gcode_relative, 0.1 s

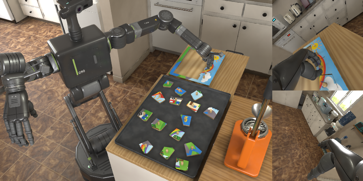R 530 -348 460, 0 0 -100, 92 -39 0, 96, tips 15 -12 123, 21 106 124, 4 106 125, -13 107 122, -28 104 102. L 231 764 12, 3 3 -100, 53 -85 -1, 17, tips 15 -30 124, 24 -64 126, 6 -60 125, -10 -42 59, -21 -40 54. Base. Camera 1195 -278 1102, -66 32 -68, 51 86 -8

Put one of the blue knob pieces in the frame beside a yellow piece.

T2 G91 G1 X5.5 Y-7.7 Z11.4 A0.0 B0.0 C-3.7 S27.8
